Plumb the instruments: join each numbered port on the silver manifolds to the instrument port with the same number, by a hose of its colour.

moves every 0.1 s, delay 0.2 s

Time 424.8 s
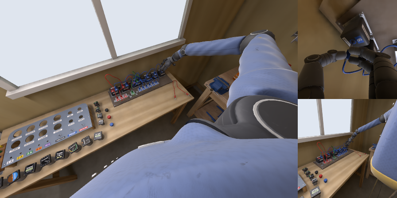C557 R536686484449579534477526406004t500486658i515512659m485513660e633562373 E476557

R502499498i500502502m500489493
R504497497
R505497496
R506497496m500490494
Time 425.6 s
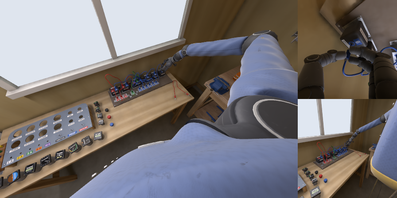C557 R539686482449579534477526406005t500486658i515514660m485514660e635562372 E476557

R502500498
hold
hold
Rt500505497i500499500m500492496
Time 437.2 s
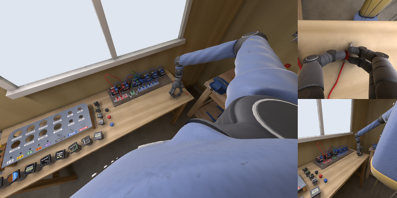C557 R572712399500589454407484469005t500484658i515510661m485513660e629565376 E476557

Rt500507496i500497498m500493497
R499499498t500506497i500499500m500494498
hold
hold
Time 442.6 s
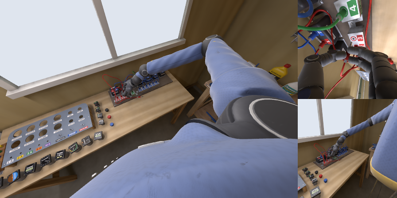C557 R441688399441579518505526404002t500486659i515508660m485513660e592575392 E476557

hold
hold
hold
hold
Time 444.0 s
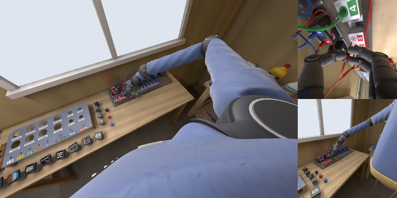C557 R441688399441579518505526404002t500486659i515509661m485513660e592576391 E476557

hold
R499499499
hold
hold
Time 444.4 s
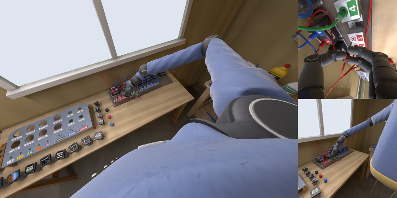C557 R441688399441579518505526404002t500486659i515509661m485513660e592575391 E476557

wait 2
R499503498
R498508498
R498510498
R497509498
R496507498
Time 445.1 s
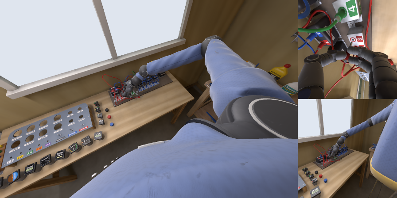C557 R440690399441579518505526404002t500486659i515509661m485513660e591577391 E476557

R495504498e493503501
R496502499e494499502
R496501499t500507496i500495497m500493497e496501501
R497500499
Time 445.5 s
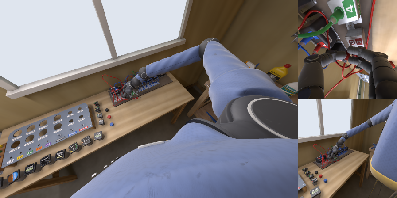C557 R439694399441579518505526404002t500486659i515509661m485513660e589579391 E476557

hold
hold
R500499499
R503499499
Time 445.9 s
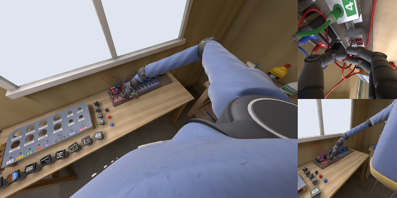C557 R438694399441579518505526404000t500486659i515505658m485513660e588579392 E476557

R505498499
R506498499
R507498499t500506497i500501500m500493497
R507499499t500505498m500494498
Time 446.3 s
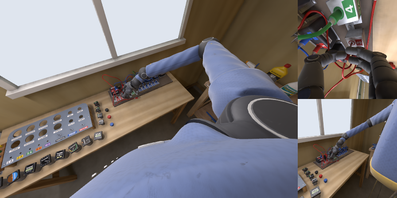C557 R439694399441579518505526404000t500486659i515504658m485513660e589579391 E476557

R506499500t500505497
R504500500m500493497
R503501499
hold
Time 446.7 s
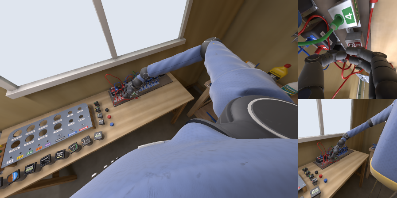C557 R442694399441579518505526404000t500487659i515505658m485514661e592578391 E476557

R501499499m500492496
Rt500506496i500499500m500491496
Rt500505497i500500501m500492496
R500499499t500507495i500499499m500490495
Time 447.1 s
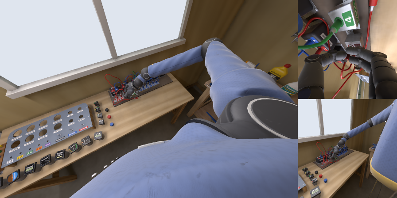C557 R443695399441579518505526404001t500486659i515505658m485514662e593579390 E476557

R500501499t500512492i500495497m500487493
R500503499t500517488i500491494m500482490
R500504499t500519486i500490494m500480488
R500505499t500520485m500478487
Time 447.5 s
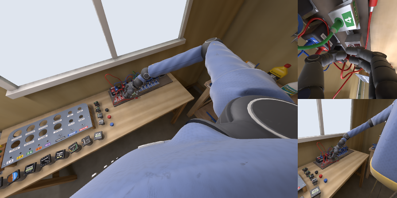C557 R443695399441579518505526403000t500487659i515504658m485514662e593579390 E476557

R501507499t500521485i500492495
R501508498
R501508498t500520486
R501506499500500498500
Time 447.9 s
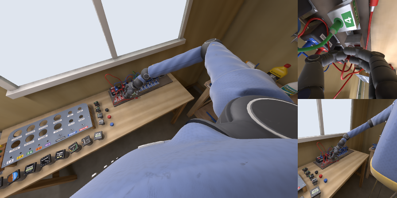C557 R443696400440578518505526404000t500488658i515500656m485515662e593580391 E476557

R501508499498500494500
R501509498497500490500
R501510498496500487500
R502511498496500485500
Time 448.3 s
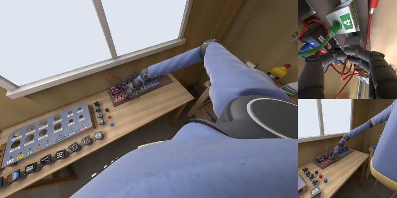C557 R443697400441579518505525403000t500488658i515500656m485515662e590580391 E476557

R502511499496500485500
R503512498497500486500
R503510498498500491500
R503510498
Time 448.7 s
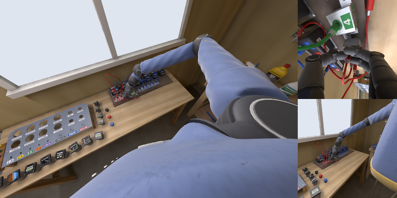C557 R443699400457589513509518402000t500489657i515499656m485514661e579575395 E476557

R503511499
R503513499
R502515499500500499500
R502516499
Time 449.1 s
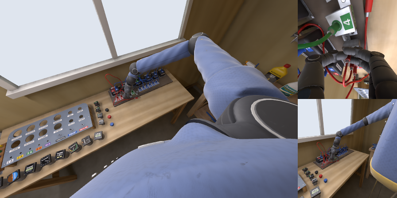C557 R443701400462592511510516402000t500489657i515499655m485514661e573575396 E476557

R502517499
R499500500500500500500
hold
R499500499
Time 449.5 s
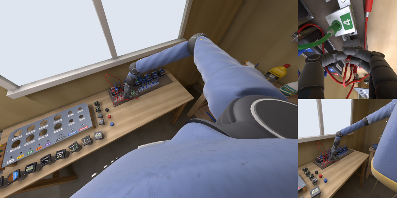C557 R442701401462592510510515402000t500489657i515499655m485515661e572575397 E476557

hold
hold
R499498498500500500500
hold
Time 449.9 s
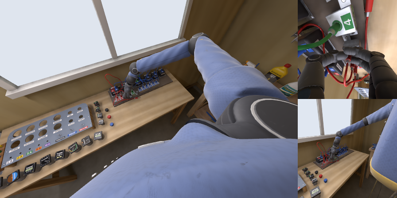C557 R442700400462592510510515402000t500490657i515499656m485515661e574575396 E476557

R499498498
hold
R500498498
hold
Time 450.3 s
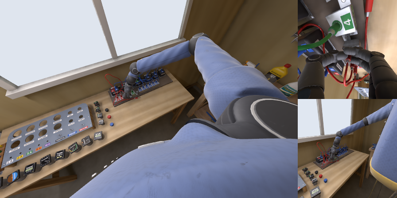C557 R442700400461592510510514402000t500490658i515499656m485515661e574575395 E476557

hold
Rt500518487i500493495
Rt500513490i500495496m500482491
Rt500504497i500499499m500493498
Rt500498500i500502500m500501500
R499499499t500497500i500504500m500502500
Rt500496500i500505500m500503500
Rt500495500i500505501m500504500
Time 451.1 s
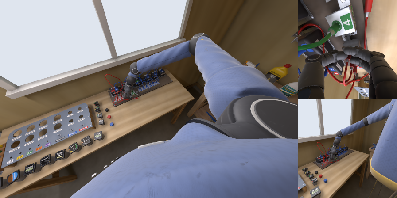C557 R443700399461592510510514402000t500488658i515500656m485516662e575575395 E476557

Rt500494500i500512502m500504498
Rt500497500i500512503m500501498
Ri500512504m500497499
Ri500510505
